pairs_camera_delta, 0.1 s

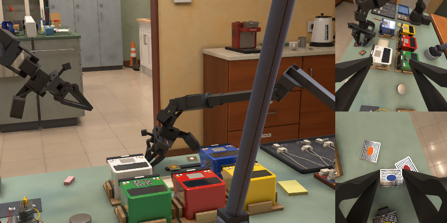R -60 159 1335, -43 87 23, -7 -29 96, 39. L -196 -12 1053, 74 58 35, 36 9 -93, 66. Camera 494, -2 -97 -25

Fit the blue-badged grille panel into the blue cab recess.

R: position x=+2 y=-4 z=-4 rotation rx=-0.6 ry=-2.7 rz=-0.8 grip=-2 | L: position x=+0 y=+0 z=+0
